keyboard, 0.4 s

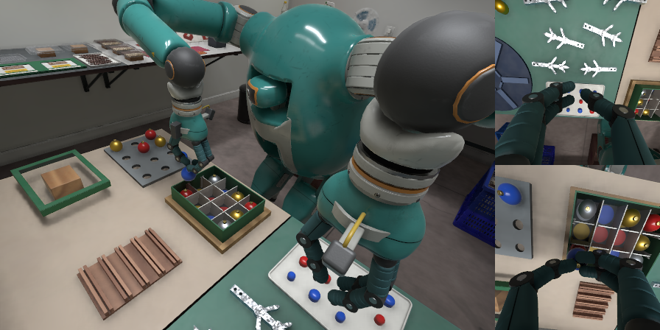R -103 373 501, 0 100 2, 87 1 -50, 0, tips 0 -10 130, 12 5 130, -12 9 131. L 126 270 165, 0 100 0, -74 0 67, 7, tips 0 13 146, 12 -12 147, -12 -12 146. Base. Camera 478, 6 58 82, 100 -10 0

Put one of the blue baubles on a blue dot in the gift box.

R> d50 f4 s62 i1 L> x1
